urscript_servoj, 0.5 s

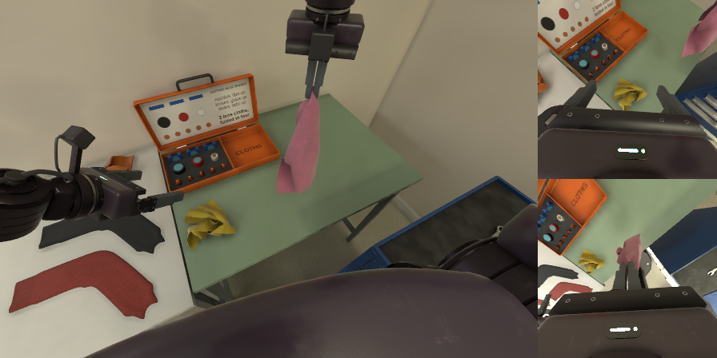R joints 159 26 -141 100 -73 56 -8, 461 -204 412, 0 0 -100, -46 -89 0, 3. L joints 135 81 -124 144 -50 -3 -68, 421 144 279, 50 -48 -73, -68 -73 2, 110. Torso joints 740. Base. Head -16 54. Camera 124 -19 641, 56 -16 -81, -27 -96 0
servoj([2.7789, 0.4467, -2.4578, 1.7386, -1.2765, 0.9743, -0.1459]) # right
rq_move(249) # right
servoj([2.3498, 1.4083, -2.1602, 2.5065, -0.8673, -0.0456, -1.1866]) # left
rq_move(0) # left
set_torso([0.740])
set_base([0.000, 0.000, 0.0000])
set_head([-0.2783, 0.9489])

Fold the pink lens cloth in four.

servoj([2.7924, 0.4478, -2.4653, 1.7527, -1.2714, 0.9786, -0.4344]) # right
rq_move(255) # right
servoj([1.8605, 1.3320, -2.1354, 2.4424, -0.2762, -0.1619, -1.6213]) # left
rq_move(106) # left
set_base([0.000, 0.000, 0.0001])
set_head([-0.2796, 0.9489])
